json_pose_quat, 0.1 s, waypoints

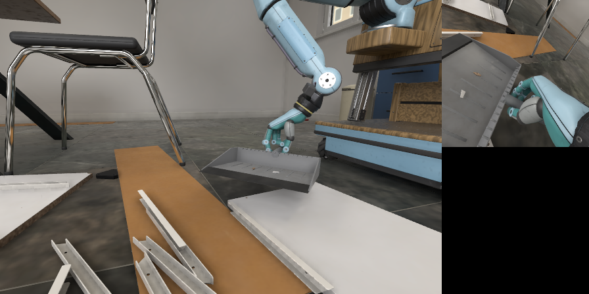R 704 -30 103, 9 14 -99, 69 -72 -4, 16, tips 15 36 124, 23 68 124, 3 68 123, -9 31 80, -21 41 97. Camera 1074 550 262, -30 -93 -21, -95 30 0
{"arm": {"position": [0.704, -0.030, 0.103], "rotation": [0.046, -0.926, -0.368, -0.068], "gripper": 0.016, "thumb": [0.015, 0.036, 0.124], "index": [0.023, 0.068, 0.124], "middle": [0.003, 0.068, 0.123], "ring": [-0.009, 0.031, 0.080], "little": [-0.021, 0.041, 0.097]}}

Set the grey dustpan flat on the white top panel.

{"arm": {"position": [0.711, 0.045, 0.102], "rotation": [0.060, -0.843, -0.531, -0.061], "gripper": 0.001, "thumb": [0.019, 0.061, 0.114], "index": [0.022, 0.056, 0.121], "middle": [0.004, 0.057, 0.118], "little": [-0.023, 0.045, 0.100]}}
